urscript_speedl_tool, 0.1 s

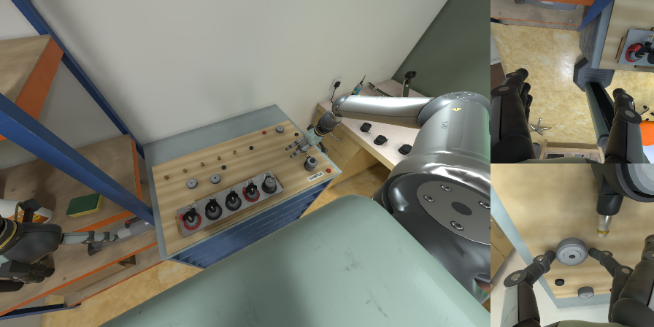R 319 669 585, -15 97 19, -89 -5 -45, 52, tips 0 -36 145, 23 102 129, 0 33 147, -23 102 129. L -409 446 56, 0 100 0, 90 0 43, 126, tips 0 76 145, 23 -74 147, 0 -74 147, -23 -74 147. Base. Camera 1552, 0 81 58, 100 0 0

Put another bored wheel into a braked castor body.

speedl(in_tool([0.000, 0.000, 0.000, 0.00, 0.00, 0.00]), a=5) # right
rq_move(171) # right
set_thumb([0.000, 0.019, 0.000]) # right
set_index([0.000, 0.000, 0.000]) # right
set_middle([0.000, -0.021, 0.000]) # right
set_ring([0.000, 0.000, 0.000]) # right
speedl(in_tool([0.000, 0.000, 0.000, 0.00, 0.00, 0.00]), a=5) # left
rq_move(0) # left
set_thumb([0.000, 0.000, 0.000]) # left
set_index([0.000, 0.000, 0.000]) # left
set_middle([0.000, 0.000, 0.000]) # left
set_ring([0.000, 0.000, 0.000]) # left
set_base([0.000, 0.000, 0.00])
